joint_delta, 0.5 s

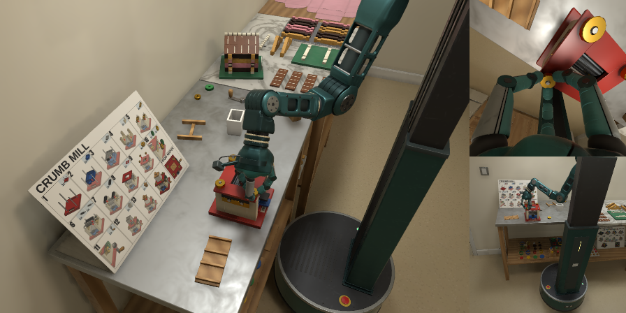R joints -56 16 98 26 -82 141, 282 385 992, 0 0 -100, 15 -99 0, 20, tips 0 -18 152, 16 9 151, -16 9 151. Torso joints 837. Base. Camera 89 965 1700, 28 -67 -69, -92 -39 0

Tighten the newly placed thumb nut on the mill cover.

R454474541312575782485t500522488i472484480m527484481 B500500500
